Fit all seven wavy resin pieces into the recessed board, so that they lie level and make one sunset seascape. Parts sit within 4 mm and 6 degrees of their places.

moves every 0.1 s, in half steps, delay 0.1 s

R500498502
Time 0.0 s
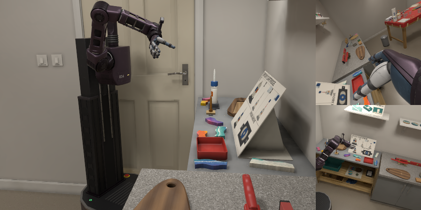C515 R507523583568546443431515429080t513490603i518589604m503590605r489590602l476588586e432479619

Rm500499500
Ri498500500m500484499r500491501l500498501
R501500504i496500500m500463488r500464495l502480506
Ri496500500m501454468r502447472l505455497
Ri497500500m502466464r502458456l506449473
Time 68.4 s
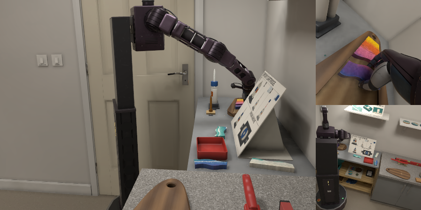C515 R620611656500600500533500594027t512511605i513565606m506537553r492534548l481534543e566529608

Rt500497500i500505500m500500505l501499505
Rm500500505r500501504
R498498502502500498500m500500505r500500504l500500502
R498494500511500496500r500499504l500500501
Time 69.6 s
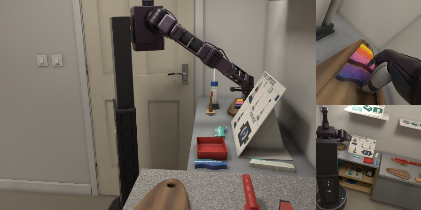C515 R620609659508597522532477592034t512507605i513571606m506537562r492534555l482533549e562535605

R500498514
R498498513
R499498508
hold
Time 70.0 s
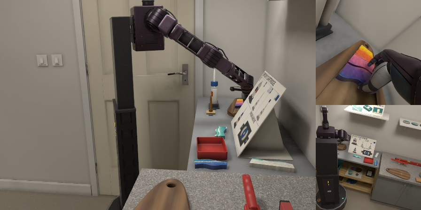C515 R621609662508597522532477592034t512507605i513571606m506537562r492534556l482533550e562535607

hold
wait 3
R496500501
hold
hold
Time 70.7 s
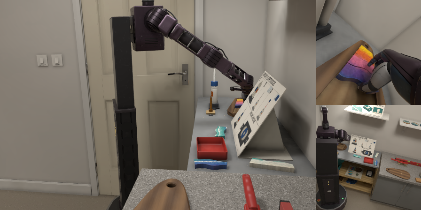C515 R621609662508597522532477592034t512507605i513571606m506537562r492534556l482533550e562535607

hold
R495494497
R495488495
R497474494
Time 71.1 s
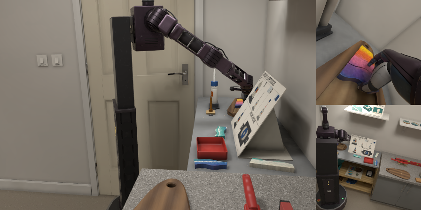C515 R620608661508597522532477592034t512507605i513571606m506537562r492534556l482533550e562535605

R496464499500498500500t500499500i500502500
R487464494500492500500
R474470488498486500500
R460478478498478500500
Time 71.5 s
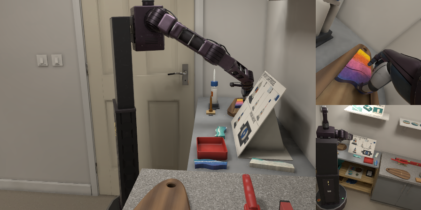C515 R618601660507597522528477593035t512507605i513572606m506537562r492534556l482533550e563530597

R448484470498472500500
R441490463498466500500
R434492458496462499500
R432492457496462499500
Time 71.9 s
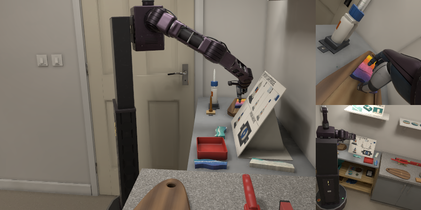C515 R606599652503598520505479598035t512507605i513573606m506537562r492534556l482533550e561527586

R431494455496462501500
R433498451496460501500
R432498447496460501500
R434498444498462500500
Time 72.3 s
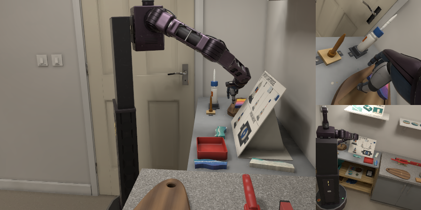C515 R592598642498598518478482596035t512507605i513573606m506537562r492534556l482533550e558524577

R433500442498462498500
R433502440496460499500
R435502438496460499500
R436502434496460501500
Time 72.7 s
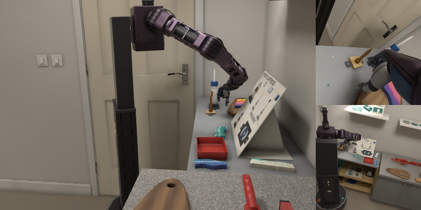C515 R579598629495599515453485587035t512507605i513573606m506537562r492534556l482533550e553522569

R436504432496462501500
R437504430496462499500
R441504427498462498500
R443502427498462498500
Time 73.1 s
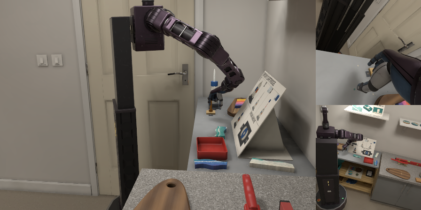C515 R566599614493599511431487571035t512507605i513573606m506537562r492534556l482533550e548518561

R445504424496462499500
R446504422496462499500
R450502419498462498500
R453502417498462498500
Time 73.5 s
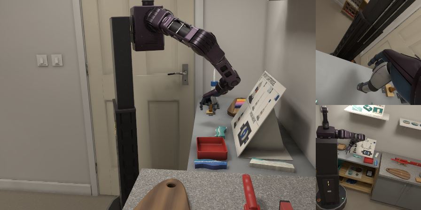C515 R555600597492599507414489550035t512507605i513573606m506537562r492534556l482533550e542514555

R455502414496462499500
R457502414496462499500
R461502413498462498500
R465500413498462498500
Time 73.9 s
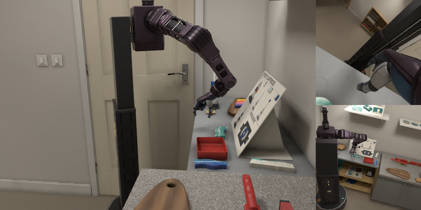C515 R546600578492600503403491524035t512507605i513573606m506537562r492534556l482533550e536510549

R468500410497462496500
R472498409497462496500
R474498409498462498500
R478498408498462498500
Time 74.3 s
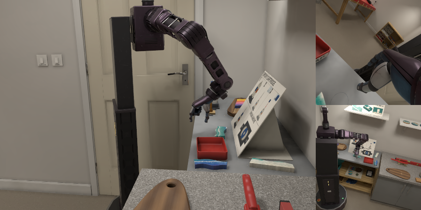C515 R540600561493600501400493500035t512507605i513573606m506537562r492534556l482533550e531507546

R482496408499462496500
R487496409499462496500
R487496409500462498500
R491494410500462498500
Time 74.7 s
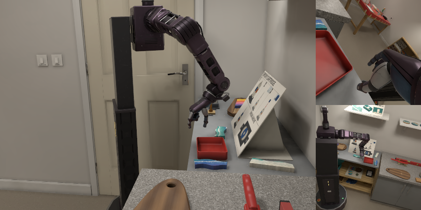C515 R536600539495600500405496469035t512507605i513573606m506537562r492534556l482533550e525502542

R495494412499462496500
R499494411499462496500
R501494411500462498500
R503492412500462498500
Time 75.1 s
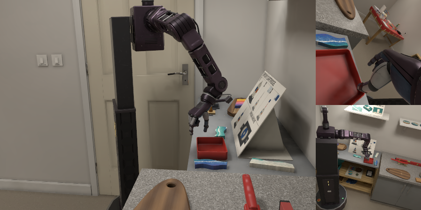C515 R536599522497600499415497447035t512507605i513573606m506537562r492534556l482533550e522500541

R506492414500462498500
R508494415500462498500
R510496415499462496500
R513496423499466496500
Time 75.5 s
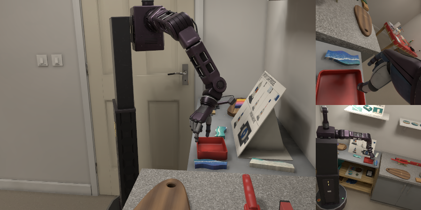C515 R537598504498600499433498426035t512507605i513573606m506537562r492534556l482533550e520498540

R515500433500470498500
R516506449500474498500
R512510463500480498500
R507508483
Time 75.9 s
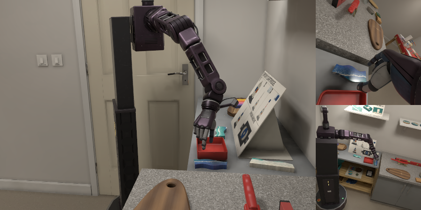C515 R539598490500600500450500414035t512507605i513573606m506537562r492534556l482533550e521501541

hold
R500500502
hold
hold
R501498504
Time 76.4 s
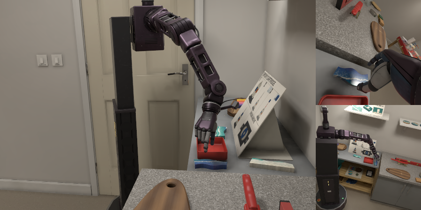C515 R540599488500600500452500413035t512507605i513573606m506537562r492534556l482533550e522503542

hold
R501512504500496500500
R500538502500490500500
R500554502500490500500
R500554502500494500500
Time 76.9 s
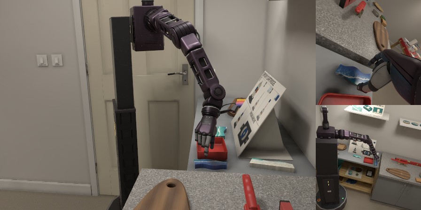C515 R540605488500600500455500411035t512507605i513573606m506537562r492534556l482533550e523507543

R501544504
R499530504
R499518504
R498510502
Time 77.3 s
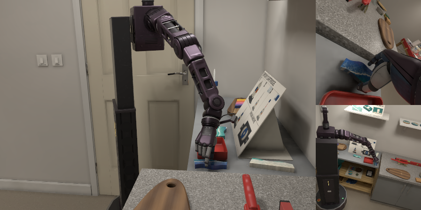C515 R540613488500600500457500410035t512507605i513573606m506537562r492534556l482533550e526517547

R501504504
hold
hold
hold
Rt500511500i500489500
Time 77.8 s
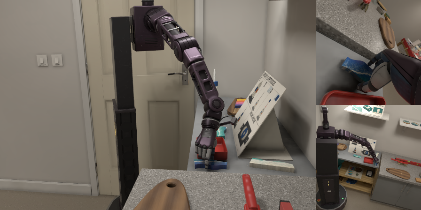C515 R540614488500600500457500410035t512507605i513573606m506537562r492534556l482533550e526520548

hold
Rt500511500i500489500
Rt500500499i500497499
Rt501505499i501492499m500500499r500500499l500500499
Rt501510498i502487497m500500497r500500497l500500498
Rt501514498i501487498
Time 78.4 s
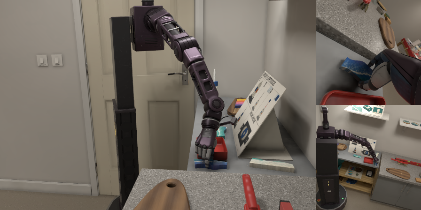C515 R540614488500600500457500410025t512512604i512564605m506537562r492534555l482533550e526520548

Rt501515497i501486497m500500497l500500498
Rm500500497r500500498l501500498
Rt501515498r500500498
Rt501514498m500500497r500500498l500500498
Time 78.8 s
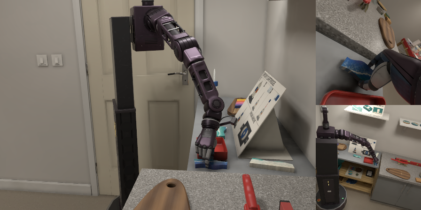C515 R540615488500600500457500410024t512514604i512563605m506537558r492533552l482533547e526520548

hold
Rm500500498r500500498l500500498
Rm500500498r500500498
R501496506
hold
R499496504t500515498m500501499r500501499l500501499
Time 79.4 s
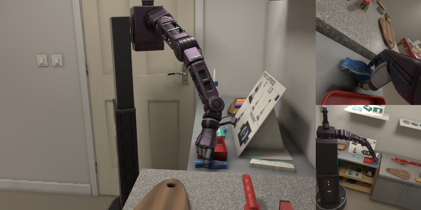C515 R540614488500600500457500410024t513513604i512563605m506537554r492533549l482533544e526520548

hold
R499496504
R499492504
R501488504r499501499l500501499
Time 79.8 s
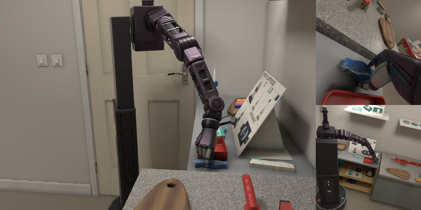C515 R540614488500600500457500410024t512513605i512563605m506538553r492534548l482534544e526519548

R500480502
R499470504
R501450508500494500500
R504434511500486502500
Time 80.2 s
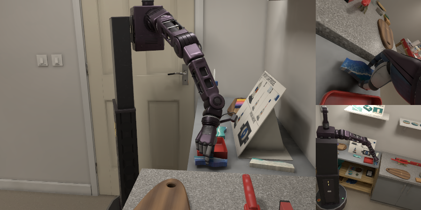C515 R540610488500600500457500410024t512513605i512563605m506538553r491535547l482535543e525511545

R505424519501478504500t501514497r500501500
R509424529501470506500
R510428537501464506500
R511436543501462506500
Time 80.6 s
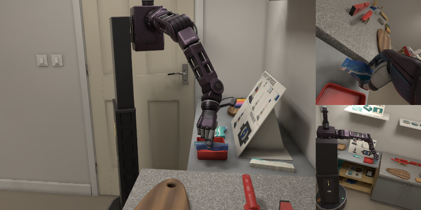C515 R542595492497600500474499403024t512513604i512563605m506538553r491536547l482535543e516494539

R512444547501460504500
R512450549499460504500
R511456551499462506500
R511460553499462506500
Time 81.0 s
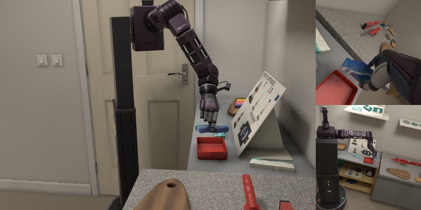C515 R544583501494600497503497400024t512513604i512563605m506538553r491536547l482535543e508483538

R513464555499462504500
R514466557499462504500e472476501
R514470558499462504500
R514472560499460504500
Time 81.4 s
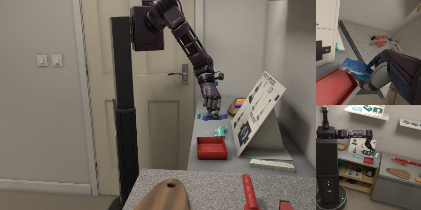C515 R547577511491599494527497404024t512513604i512563605m506538553r491536547l482535543e504479538

R515474562498460502500
R517476564498462502500
R517478566498462502500
R517480566498462502500
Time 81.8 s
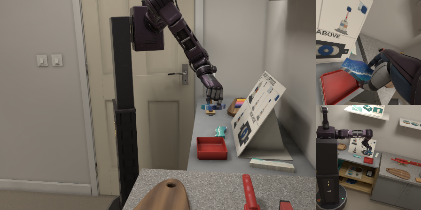C515 R550571525491599490556496417024t512513604i512563605m506538553r491536547l482535543e500474539

R520484568500462502500
R520486570500462500500e492504499
R520488572500462500500e477522496
R522488571500462500500e464542494
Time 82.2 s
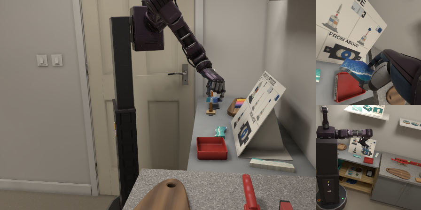C515 R555567539494599487577496436024t512513604i512563605m506538553r491536547l482535543e498475539

R522492571500460500500e466548494
R523494573500460500500e479548495
R525496577500460500500e489548496
R530496578500462500500e506546497
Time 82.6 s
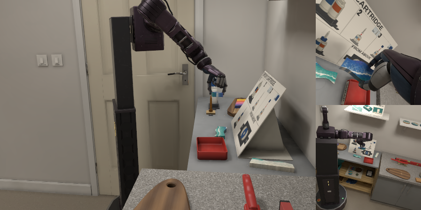C515 R559566554497599485592496460024t512513604i512563605m506538553r491536547l482535543e494485538

R531500578502462500500e522536496
R531502578502460500500e533526501
R532504580502460500500e541522501
R532506582502462500500e553520503
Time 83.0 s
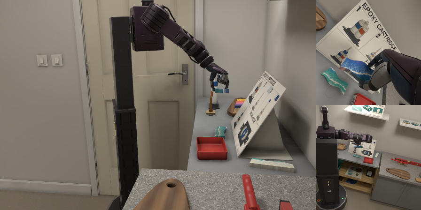C515 R566566569502599485599496488024t512513604i512563605m506538553r491536547l482535543e500492537

R536508581504462501500e566514507
R538512583504460501500
R540514582504462501500
R541516584504462501500
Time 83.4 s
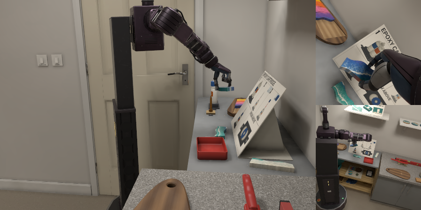C515 R573568584505599488599497512024t512513604i512563605m506538553r491536547l482535543e512494538

R543520586504462501500
R545522586504460501500
R549524587505460503500e582518539
R553528586505462503500
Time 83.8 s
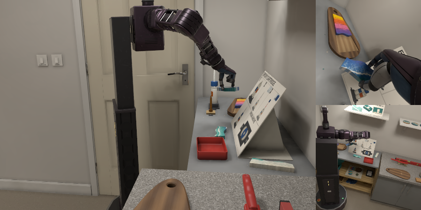C515 R582572601506599492592497539024t512513604i512563605m506538553r491536547l482535543e530495544

R555532586505462503500
R557534586505462503500
R559540585505462503500e588502576
R563544583503464504500
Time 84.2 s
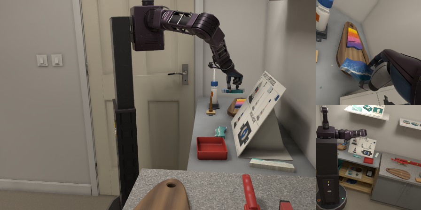C515 R595580621504600497575499566024t512513604i512563605m506538553r491536547l482535543e553500560

R564548578503464506500
R563550572503466506500
R556542557500474502500
R548534545500480500500e543500608
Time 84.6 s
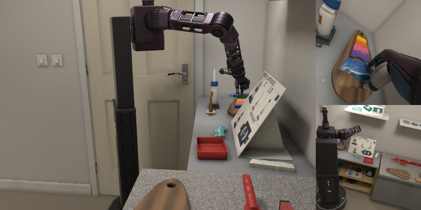C515 R607590635501600500558500581024t512513604i512563605m506538553r491536547l482535543e568498579

R537532536500484500500e524524581
R527536528500486502500e510540561
R519534519500490500500e503542544
R510522510e500528524
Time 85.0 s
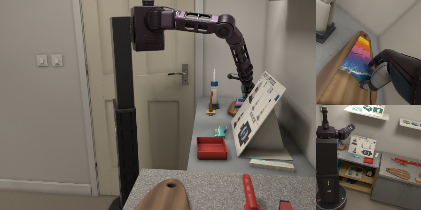C515 R617599644499600500547500588024t512513604i512563605m506538553r491536547l482535543e575503600

Re499510504
R498498502
hold
R498502500
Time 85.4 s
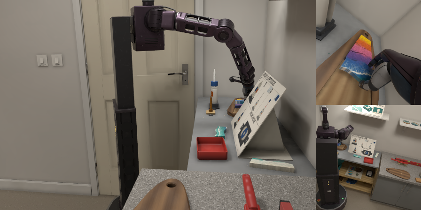C515 R618601645500600500545500589024t512513604i512563605m506538553r491536547l482535543e575505601

R498520500
R498536500
R498538502
R498532502
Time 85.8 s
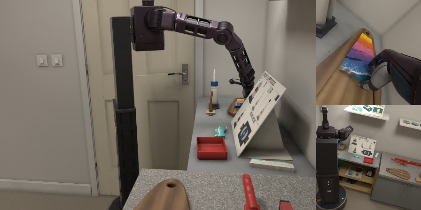C515 R618606644500600500546500589024t512513604i512563605m506538553r491536547l482535543e573511603

R496522503
R496514501t500510499i502490499
R498506500t500503500i501497500
Rt500499500i500501500
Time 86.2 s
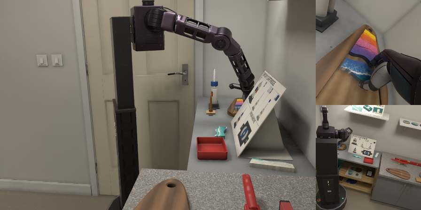C515 R618610644500600500546500589025t512513604i512564605m506538553r491536547l482535543e572515605

Rt500497500i499503500
Rt500495500i499506500
Rt501494500i500507500m500499504r500499504l500499501
Rt501497500i501504500m500498506r500499503l500498504
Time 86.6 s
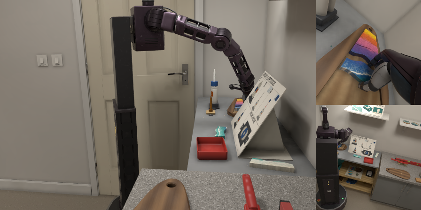C515 R618610644500600500546500589030t511510604i512567606m506538553r491536547l482535543e572515605

Rm500499506r500498504
R496498503502500500500m500500505r500499504l501498503
R496496501511500494500r500500504l501499502
R496492499522500488500m500500502l501499502
